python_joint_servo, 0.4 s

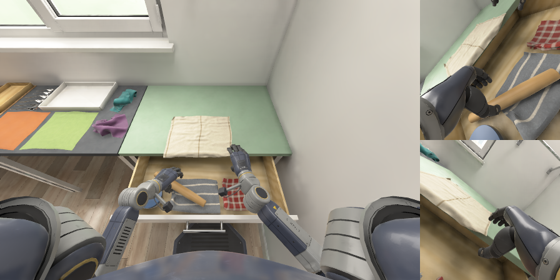R joints -55 -30 18 114 -52 -32 67, 419 -100 835, 56 10 -82, 81 14 57, 75, tips 15 2 125, 21 92 126, 4 91 125, -13 92 121, -27 93 108. L joints -28 -34 23 117 33 -45 -30, 328 165 760, 11 -6 -99, -87 48 -12, 60, tips 15 -10 124, 21 -84 125, 4 -84 125, -13 -85 122, -28 -86 110. Torso joints 575. Base. Head 0 54. Camera 104 0 1427, 58 0 -81, 0 -100 0
right.servo_j([-0.961, -0.517, 0.313, 1.991, -0.912, -0.551, 1.168])
right.gripper.move(0.075)
right.move_thumb(0.015, 0.002, 0.125)
right.move_index(0.021, 0.092, 0.126)
right.move_middle(0.004, 0.091, 0.125)
right.move_ring(-0.013, 0.092, 0.121)
right.move_little(-0.027, 0.093, 0.108)
left.servo_j([-0.484, -0.587, 0.395, 2.041, 0.569, -0.792, -0.526])
left.gripper.move(0.060)
left.move_thumb(0.015, -0.010, 0.124)
left.move_index(0.021, -0.084, 0.125)
left.move_middle(0.004, -0.084, 0.125)
left.move_ring(-0.013, -0.085, 0.122)
left.move_little(-0.028, -0.086, 0.110)
torso.move(0.575)
base.move(0.000, 0.000, 0.000)
head.move(0.000, 0.948)

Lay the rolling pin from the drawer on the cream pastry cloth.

right.servo_j([-0.953, -0.522, 0.304, 1.995, -0.932, -0.548, 1.181])
right.move_thumb(0.015, 0.001, 0.125)
right.move_index(0.021, 0.093, 0.126)
right.move_little(-0.027, 0.094, 0.108)
left.servo_j([-0.493, -0.588, 0.390, 2.015, 0.580, -0.782, -0.542])
